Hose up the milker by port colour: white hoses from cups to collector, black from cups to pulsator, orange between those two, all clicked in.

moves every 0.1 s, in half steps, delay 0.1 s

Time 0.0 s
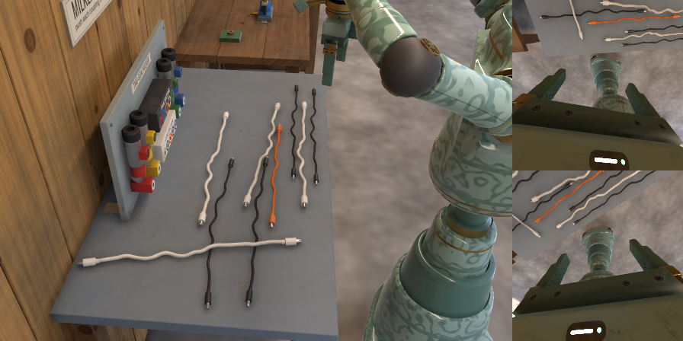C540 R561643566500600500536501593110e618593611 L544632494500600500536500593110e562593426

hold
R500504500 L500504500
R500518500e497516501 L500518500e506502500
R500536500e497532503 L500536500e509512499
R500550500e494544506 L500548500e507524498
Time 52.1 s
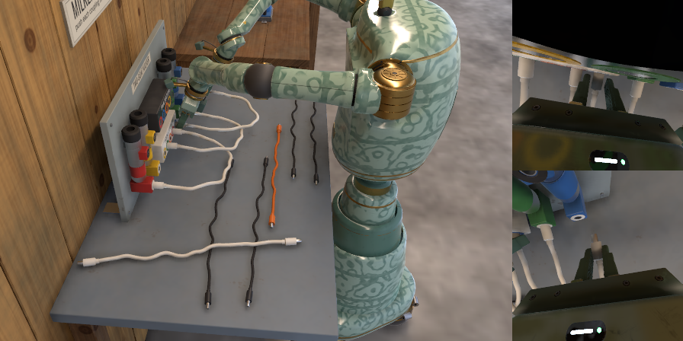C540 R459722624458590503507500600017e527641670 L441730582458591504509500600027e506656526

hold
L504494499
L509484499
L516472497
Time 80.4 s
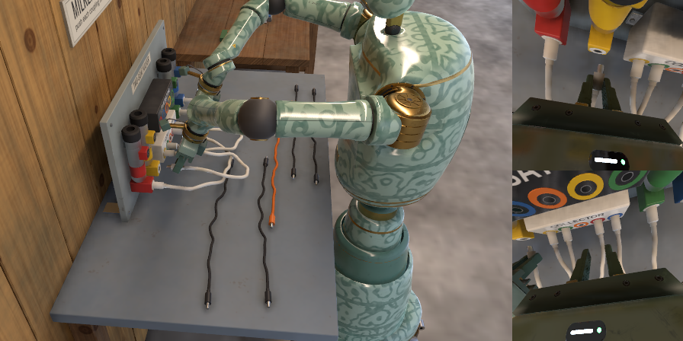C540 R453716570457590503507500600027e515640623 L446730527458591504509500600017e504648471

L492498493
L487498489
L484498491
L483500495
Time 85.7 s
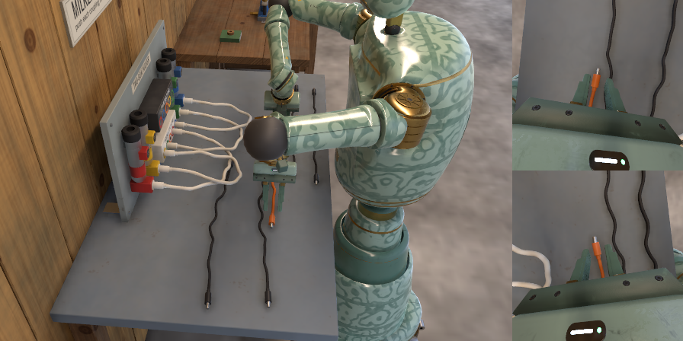C540 R524734601504590543600500492027e524652642 L515736491497591458400500508027e508648453

hold
hold
R496510501 L499508504
R493522502500498500500 L496518505
R493530502 L496528505
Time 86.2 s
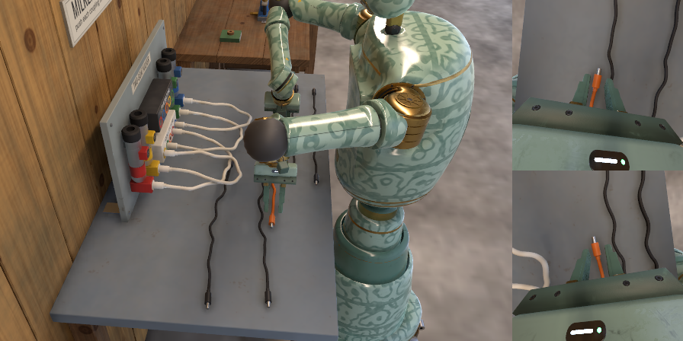C540 R524736601504590543600500491027e523653641 L515737491497591458400500508027e508650454

R494534500 L497532503
R498534499 L499534502
R500530500 L502532501
R502522501 L502522501
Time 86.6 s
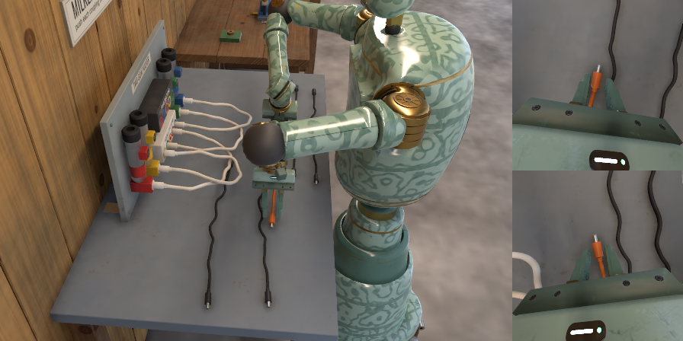C540 R523743601504590543600500492027e523658640 L514744492497591458400500508027e507655455

R500514500 L500514500
R500506500 L500506500
hold
hold
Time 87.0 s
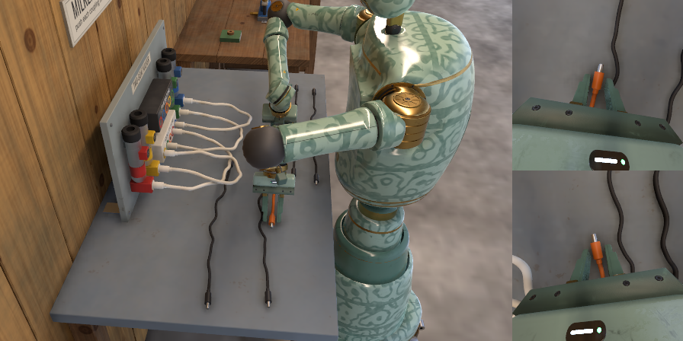C540 R523746601503590543600500492027e523659639 L514746492496591458400500508027e507656456

R500500500500500500473 L500504500500502500473
hold
hold
hold
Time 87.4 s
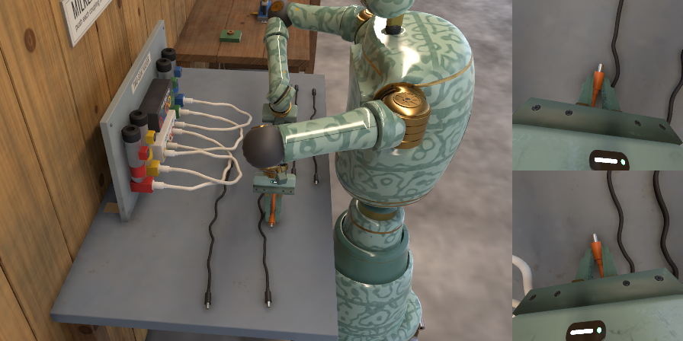C540 R523746601503590543600500492015e523659640 L514746492496590457400500509015e507656456

R500492500 L498496499
R500478500 L498484499
R490452497500492500500 L492456500502506501500
R471424493500480500500 L477426499500518500500
R453404489500470500500 L462404501500530500500
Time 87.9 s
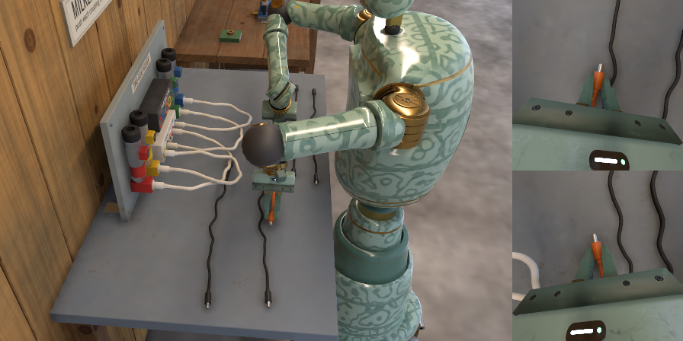C540 R522741601502590542600500495015e523655640 L513742492495591458401500511015e507652455

R437394487500462500500 L451392503500540500500
R432390483500458500500 L445388508498542499500
R429386478500456500500 L444386512498544499500
R428390475500454500500 L443392514500544500500
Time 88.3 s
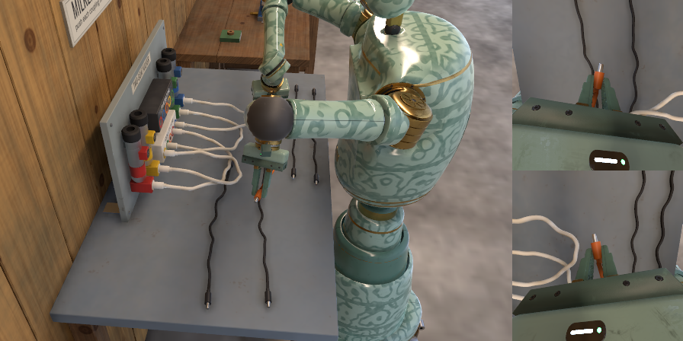C540 R508716598490591541597500525015e525632639 L502717493483591461408500540015e512628452

R427396471500454500500 L443396516500546500500
R425408466502452501500 L440408523500548500500
R421426458502448501500e503466478 L437426528500550500500
R419450451500446500500 L432448535500554500500
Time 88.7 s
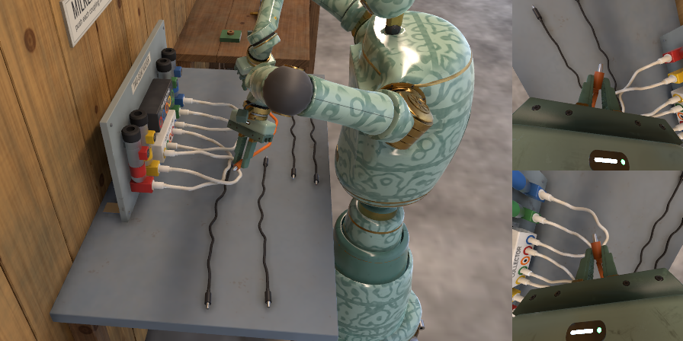C540 R492695591476590535582500557015e527620635 L489696497471591470428500569015e518615449

R416466446498444499500 L429466540500556500500
R417482443500444500500 L429480545500556500500
R421502439499446502500 L431492547502556501500
R429530440497450501500 L435502547502550501500
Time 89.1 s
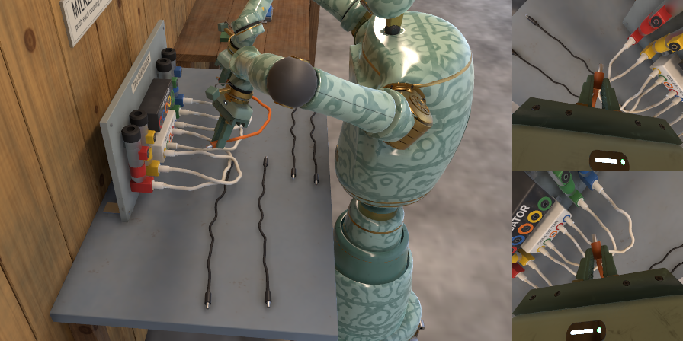C540 R474688579465591523553499585015e523620628 L474690506462591483461501592015e518615451

R438562445497454501500 L442506545501544503500
R445590449499458502500 L449510543499540502500
R452608451500464500500 L456514539502536501500
R459610458498468499500 L460514534502532501500
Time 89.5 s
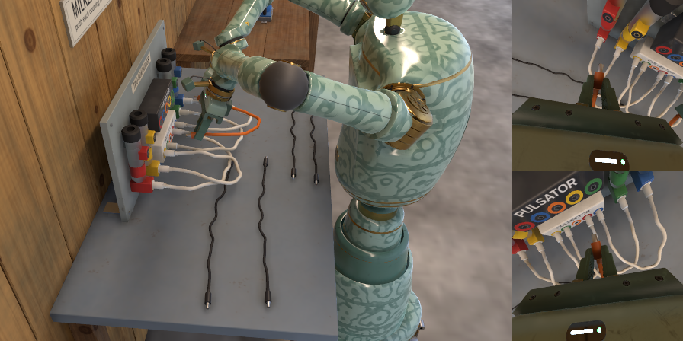C540 R461702568459591511523499597015e516633621 L462691515458591496492501600015e514620455

R463602465497474501500 L462514528502526501500
R467586479499482502500 L466512521500516500500
R473568492 L473512512500508500500
R480548498 L479510506
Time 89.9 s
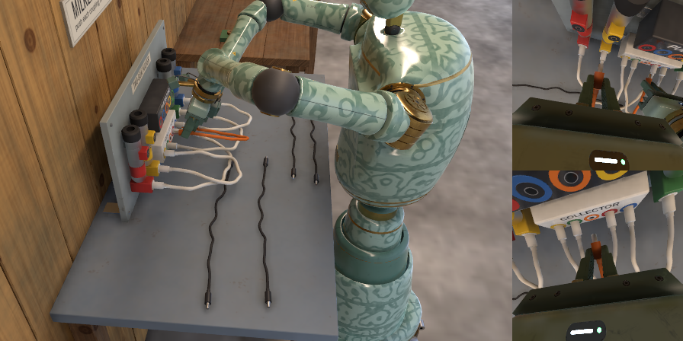C540 R452722562458591504507499600015e512646615 L454694521458591503508500600015e511624459

R487530500 L485506502
R494516500 L494502500
L498500499
hold
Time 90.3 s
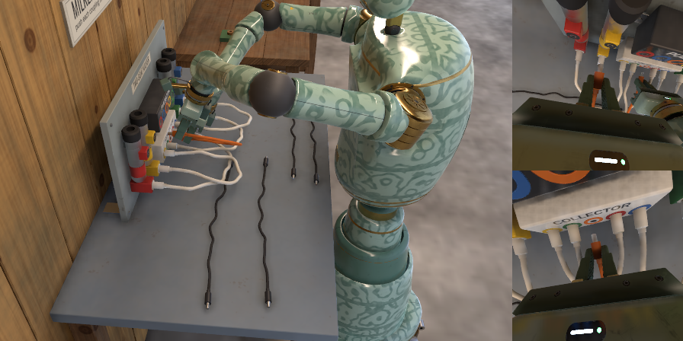C540 R449728562458591504507499600015e512649613 L451696521458591504509500600015e510626460

hold
hold
R497500501500498500500
R493500502
R488502505
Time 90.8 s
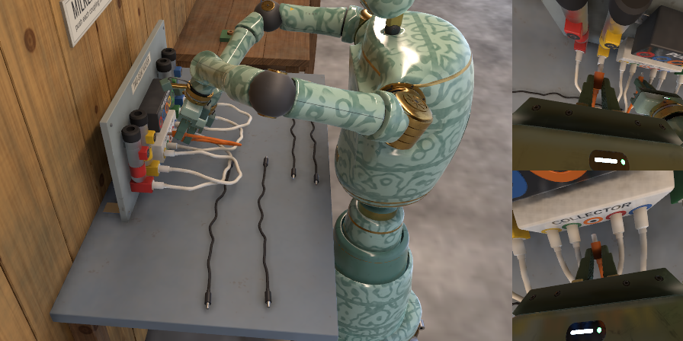C540 R449728562458591503506499600015e512650613 L451696521458591504509500600015e510626460

R484502505
R482500505
R485498502
R485500500
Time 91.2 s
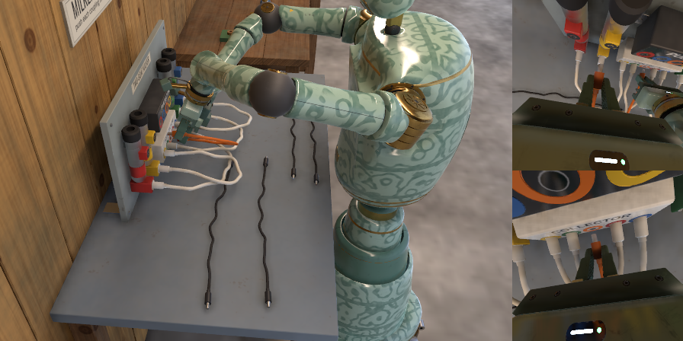C540 R445728563458591503506499600015e511651612 L450696521458591504509500600015e510626460

R485500500
R489498501
R489498501
R492500500
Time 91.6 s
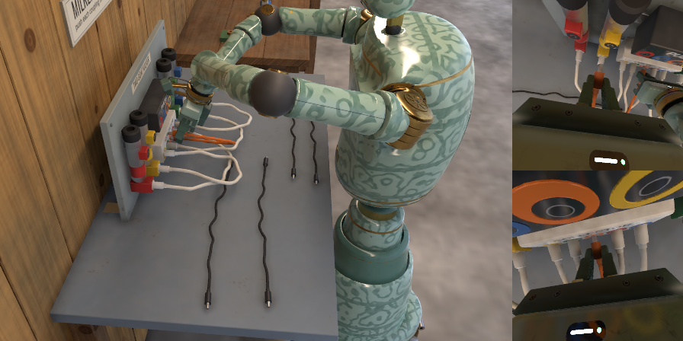C540 R443728563458591503507499600015e511652611 L451695521458591504509500600015e510626460

hold
R494500500499500502500 L500500500
hold
hold
R489500501
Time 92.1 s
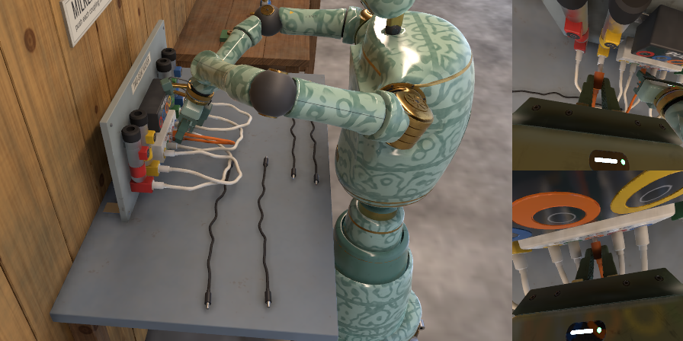C540 R442728563458591503507499600015e511652610 L451695521458591504509500600015e510626460

R481500500
R472500502501500504500
R466502502500498506500
R461502503500498508500
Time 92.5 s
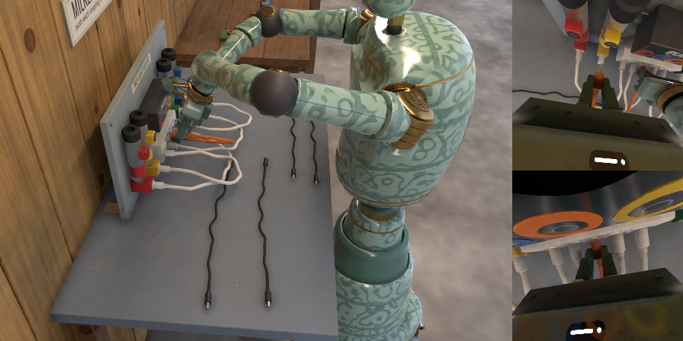C540 R441728563459591504507499600015e511653609 L452695521458590504509500600015e510626460

R461502503
R474502502
R485500502501498504500
R494500500
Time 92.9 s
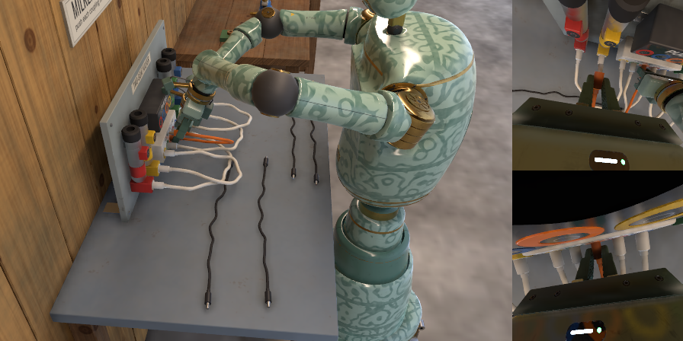C540 R440728563458591504507499600015e511653609 L451695521458591504509500600015e510626460

R503500499499498502500
R504500499
hold
hold
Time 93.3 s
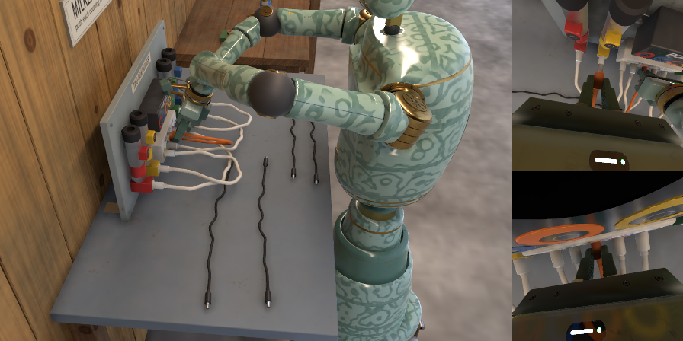C540 R440728563458590503507500600015e511652610 L450696521458591504509500600015e510626460

R505498497500500500510
hold
R504496499
R506494502
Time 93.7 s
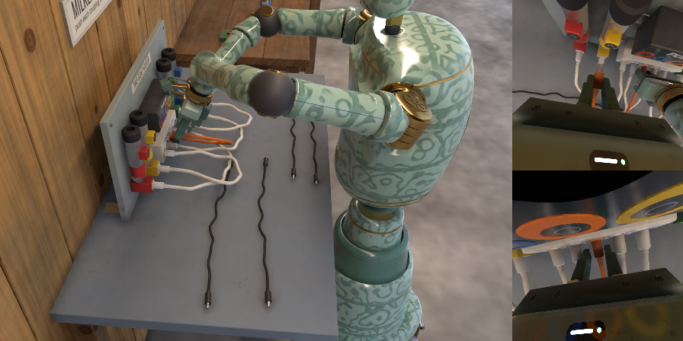C540 R441728563458591503507499600025e511652610 L451696521458591504509500600015e510626460

R510482501
R516466501 L501500503
R524450510 L503500511
R528442525 L502500526
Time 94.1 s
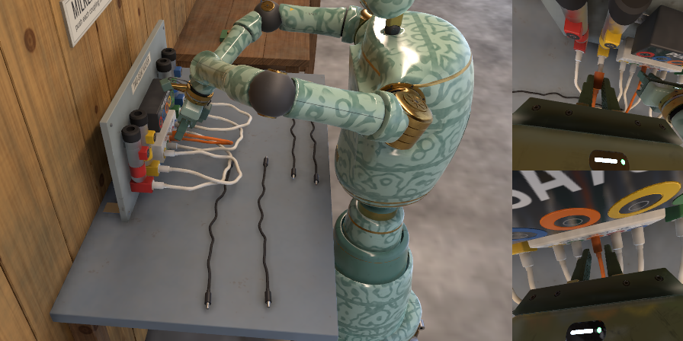C540 R443723563457590503507500600025e511649612 L451696521458591504509500600015e510626460

R526446550 L501500549
R522454570 L502502568
R519456579 L501504578
R519456579 L502504580
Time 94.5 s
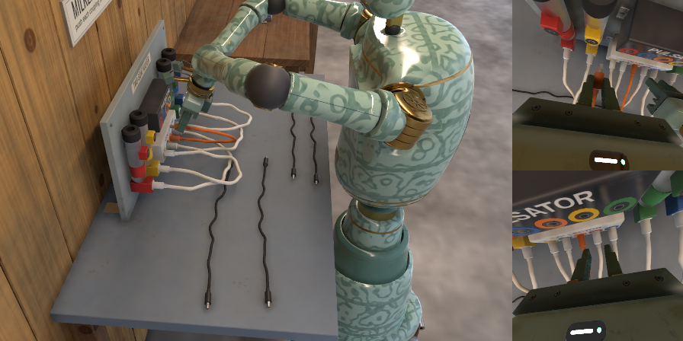C540 R449711577457590503507500600025e517638627 L451697535458591503509500600015e508627472

R521456580501500498500 L503502578
R521458580 L501502576
R521458580 L501504578
R520458577 L501504578
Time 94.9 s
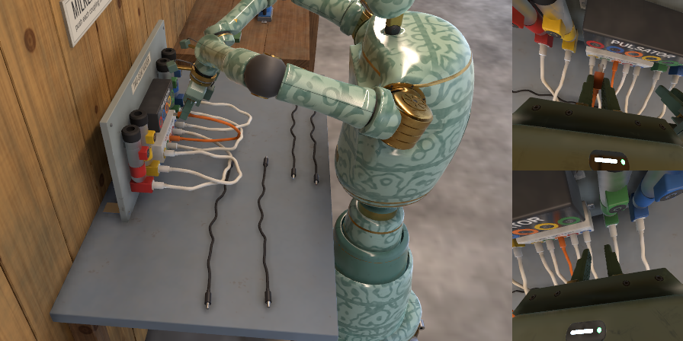C540 R453702594458591503507500600025e526633641 L451698551458591503509500600015e508630488

R517460572 L501506571
R516466564 L497510562
R511478539 L490516539
R504492514 L487520515
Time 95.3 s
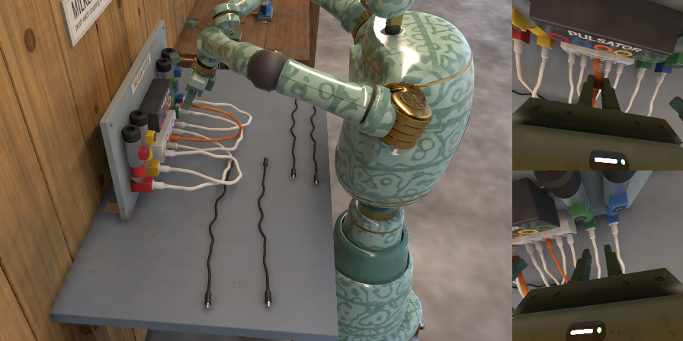C540 R457696606458591503507500600025e533631649 L450699564458591503509500600015e509634499

L489514501
L496506499
hold
hold
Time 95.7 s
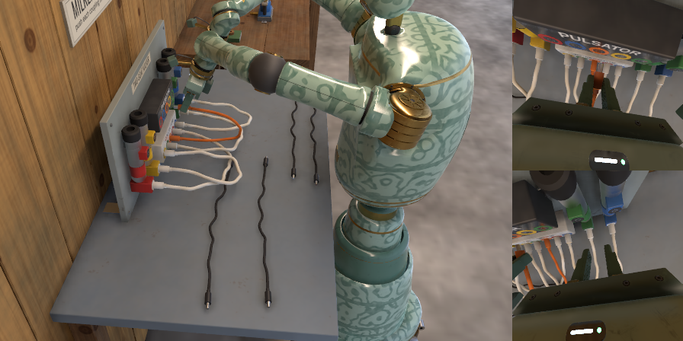C540 R457695607458591503507500600025e534630650 L449702564458591504509500600015e510638502

hold
L497498497
L492498493
L488498492
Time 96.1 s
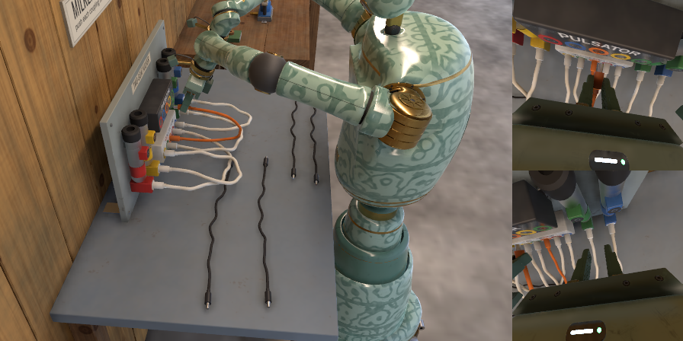C540 R457695607458591503507500600025e534630650 L448702564458591504509500600015e510638502

L484498491
L483498493
L484498497
L485500502
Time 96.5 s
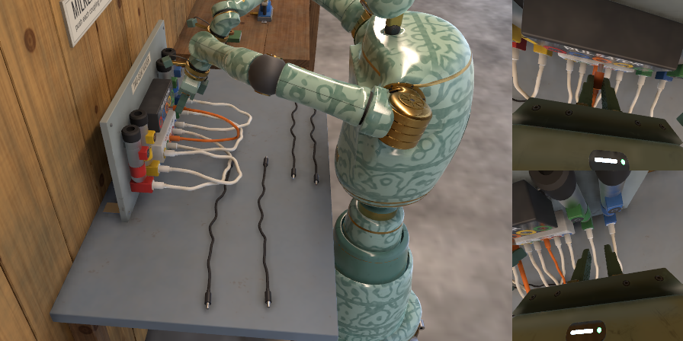C540 R456695607458591503507500600025e534631650 L445702562458591504509500600015e509639502

L485500502
L489498503
L491498501
hold
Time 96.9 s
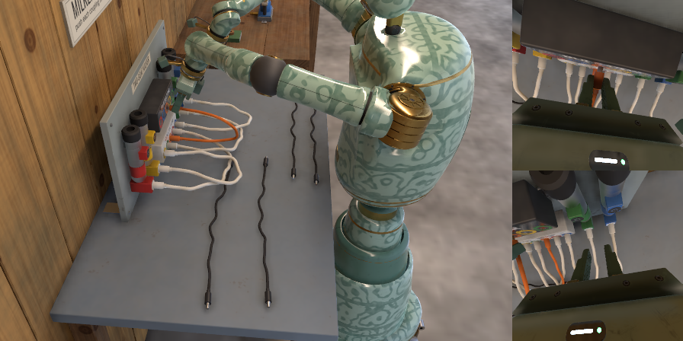C540 R457695607458591503507500600025e534631650 L442702563459591503509500600015e510641505

hold
L494498500
hold
L494498500
L489498501
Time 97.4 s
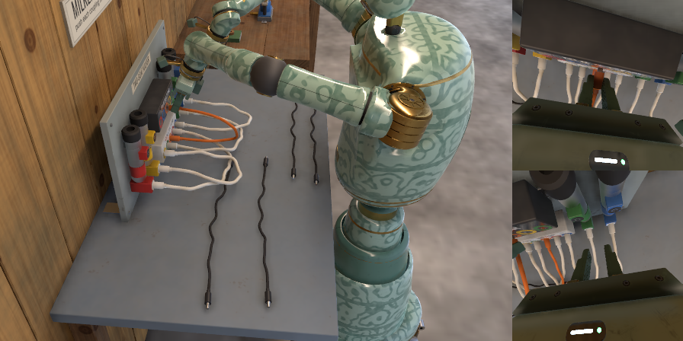C540 R457695607458591503507500600025e534631650 L442702563459591503509500600015e510641506

L483500501501500504500
L472500502
L463500503502500507500
L461500503
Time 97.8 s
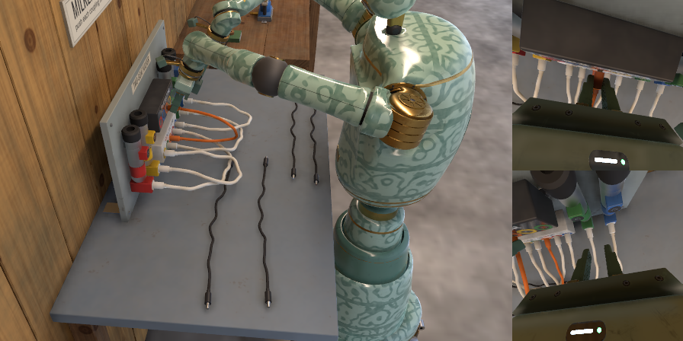C540 R457695606458591503507499600025e534630650 L441702563459591503508500600015e511643508

L466500502
L472500502
L481498500500502506500
L490498499501502504500
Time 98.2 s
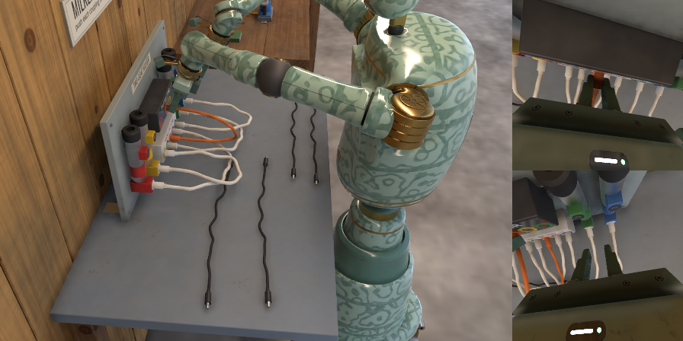C540 R458695606458590503507499600025e534631650 L440702563459591503508500600015e512645510

L500498500501502503500
L500498500
hold
hold
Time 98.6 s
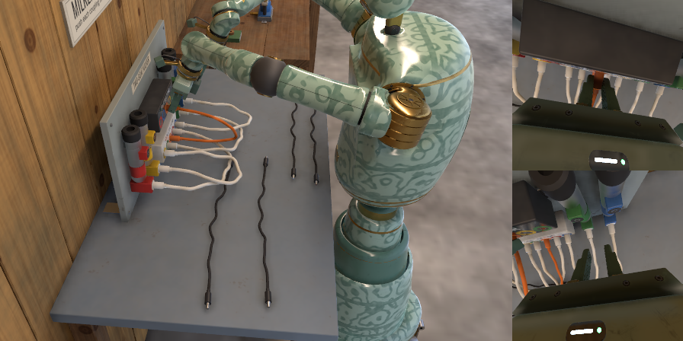C540 R456695607458591503507500600025e534631650 L440702563458591503509500600015e511642507

L502498501502500501510
L504496501
hold
L506492500
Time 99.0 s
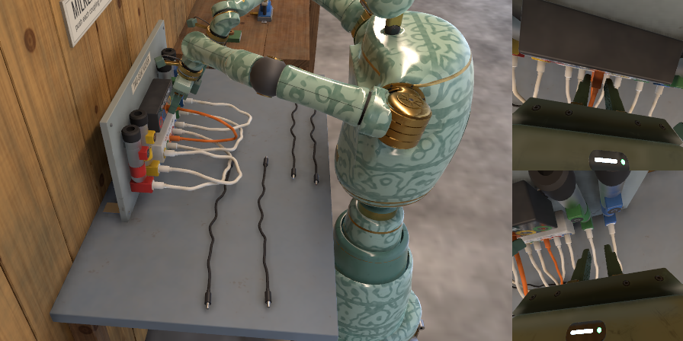C540 R456695607458591503507500600025e534631650 L440702563458591504509500600025e510642506

L513478498
R504498501 L519464493
R509496505500510500500 L524456476498492499500
R517496512500522500500 L530460453498484499500
